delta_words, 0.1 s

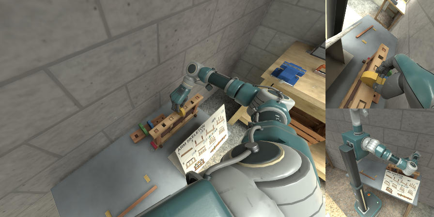R 90 607 408, 2 100 -3, -75 -1 -66, 12, tips 16 32 124, 25 59 125, 7 59 125, -10 43 56, -22 42 51. Base. Head -27 56. Camera 866, 0 83 56, 100 0 0

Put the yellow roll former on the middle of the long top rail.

R right 1 down 4 tipaway 0 close 12t501507498i499496499m500497499r500500500l501499501 B500500500
